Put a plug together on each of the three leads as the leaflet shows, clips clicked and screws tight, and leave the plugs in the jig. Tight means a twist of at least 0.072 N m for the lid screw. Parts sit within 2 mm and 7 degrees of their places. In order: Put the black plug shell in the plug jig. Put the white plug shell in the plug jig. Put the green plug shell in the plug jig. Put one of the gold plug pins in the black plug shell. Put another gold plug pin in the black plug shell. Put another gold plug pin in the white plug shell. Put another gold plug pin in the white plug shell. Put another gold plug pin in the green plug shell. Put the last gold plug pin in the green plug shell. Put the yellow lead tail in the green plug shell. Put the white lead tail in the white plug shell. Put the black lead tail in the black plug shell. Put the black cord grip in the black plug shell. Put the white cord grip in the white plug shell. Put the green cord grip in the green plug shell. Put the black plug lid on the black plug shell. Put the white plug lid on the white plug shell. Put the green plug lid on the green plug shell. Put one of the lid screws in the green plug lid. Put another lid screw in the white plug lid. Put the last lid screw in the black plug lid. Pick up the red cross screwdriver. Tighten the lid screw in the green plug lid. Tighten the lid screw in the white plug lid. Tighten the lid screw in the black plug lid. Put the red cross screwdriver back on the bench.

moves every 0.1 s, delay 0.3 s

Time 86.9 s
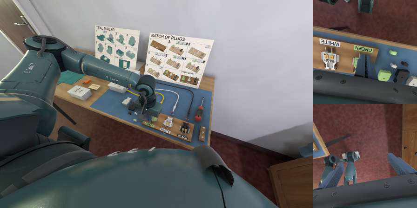C549 R609572266500600500591500460110e623509192 L491612324499600500411499546003e420534332 E523549

L509500519500551500500e509497503
L509500520500553500500e508498503
L509501519500552500500e508500503
L509499520500552500500e509500503
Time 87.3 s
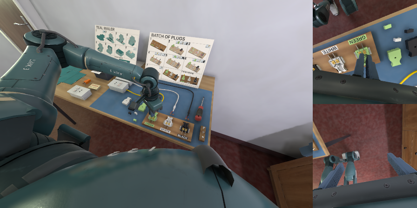C549 R609572266500600500591500460110e622509192 L495609331500600501454499589011e422532333 E523549

L509500519500552500500e509500503
L509501519500552500500e510501503
L509500520500552500500
L509500519500553500500
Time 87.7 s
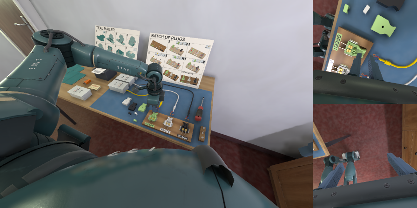C549 R610572266500600500591500460110e623509192 L499609339500600500529500596019e427531334 E523549

L509500519500552500500
L509500519500551500500
L509500520500552500500
L508500517500548500500e511501502
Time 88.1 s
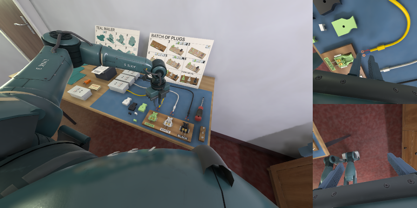C549 R609573266500600500591500460110e623509192 L503610347500600500587500549019e431532335 E523549

L507501514500541499500e511500502
L505504510501530500500
L502509506501515500500
L501510503500505500500
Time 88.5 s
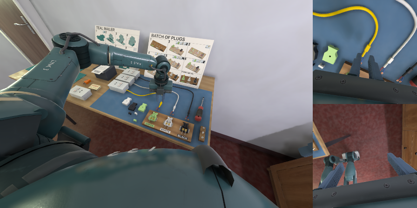C549 R609572266500600500591500460110e623509192 L507610355499600500598500479019e436534336 E523549

hold
hold
hold
L500504500
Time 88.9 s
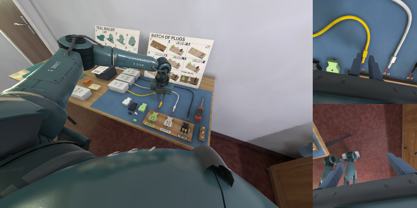C549 R609572266500600500591500460110e623509192 L508613357500600500592500460019e439535337 E523549

L500508500
L500510500
L500510500
L500509500
L500507500
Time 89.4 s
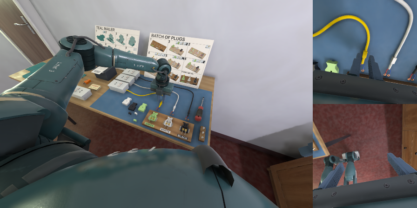C549 R609572266500600500591500460110e623509192 L508614357500600500592500460019e439536337 E523549

L500505500
L500505500
hold
hold
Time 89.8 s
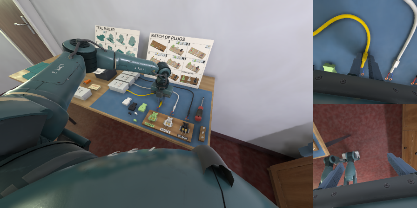C549 R609572266500600500591500460110e623509192 L508618357500600500592500460019e440538337 E523549

L500500500500500500481
hold
hold
hold
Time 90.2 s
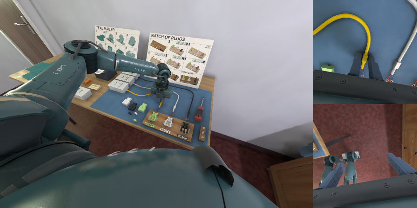C549 R609572266500600500591500460110e623509192 L508619357500600500592500460019e440539337 E523549

L500499500
L500494500
L500487499
L498479495
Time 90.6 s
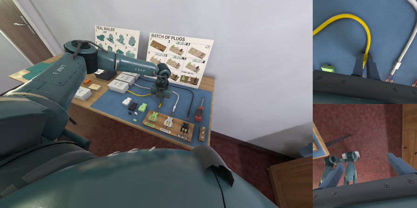C549 R609572266500600500591500460110e623509192 L508619357500600500592500460010e440539337 E523549

L495476489
L490481477
L486491467
L486499466
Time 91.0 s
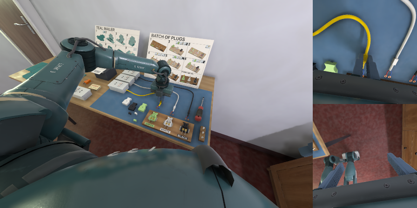C549 R609572266500600500591500460110e623509192 L507614356500600500592500460010e438536337 E523549

L489504473
L493509484
L497511493e500501500
L499508498
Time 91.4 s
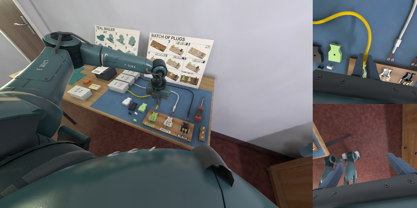C549 R609572266500600500591500460110e623509193 L502609345500600501592500460010e431533335 E523549

hold
hold
hold
L501503500
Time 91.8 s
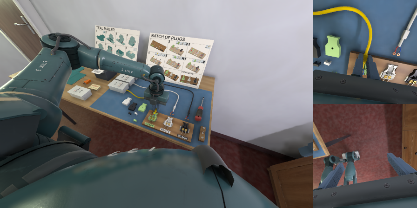C549 R609573266500600500591500460110e623509192 L500613340499600500592500460010e429534335 E523549

L501505500
L500506500
L500506500
L500507500
L500507500
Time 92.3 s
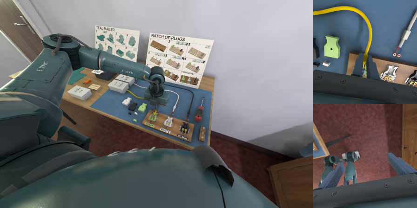C549 R609573266500600500591500460110e623509192 L500614340499600500592500460010e430535335 E523549

L500509500
L500511500
hold
hold
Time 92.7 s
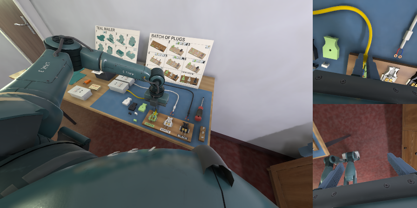C549 R610573266500600500591500460110e623509193 L501616341499600500592500460010e430535335 E523549

L500506500
L500502500
L500499500
L500496500
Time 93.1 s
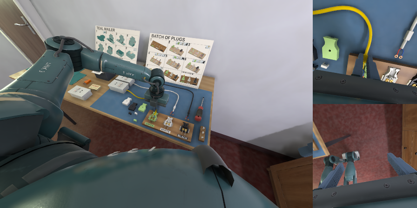C548 R610573266500600500591500460110e623509193 L501616341499600500592501460010e430536335 E523549

hold
hold
L500496500500500500510
L500496500500500500507
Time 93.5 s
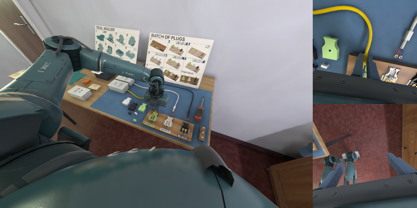C549 R609572266500600499591500460110e623509192 L500616340500600500592500460010e430535335 E523549

hold
hold
L500500500
L500493499
